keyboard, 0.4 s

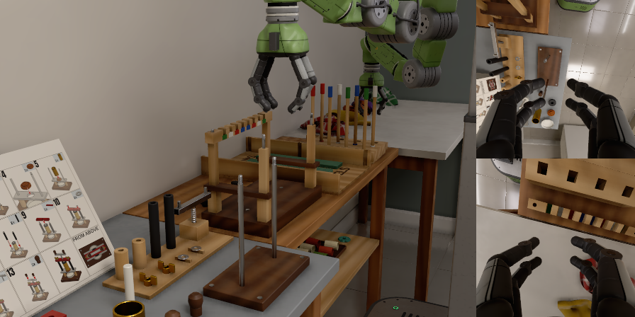R 504 409 2172, 0 100 -1, -97 1 24, 49, tips 19 -33 147, 18 32 147, -18 32 147, -18 -32 147. L 80 184 1062, 0 100 0, 91 0 -42, 34, tips 18 25 146, 18 -25 146, -18 -25 146, -18 25 146. Base. Camera 1301, 0 26 96, 100 2 0

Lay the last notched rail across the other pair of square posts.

R> a10 f3 w2 q17 x2 index 0 1 0 middle 0 1 0 ring 0 -1 0
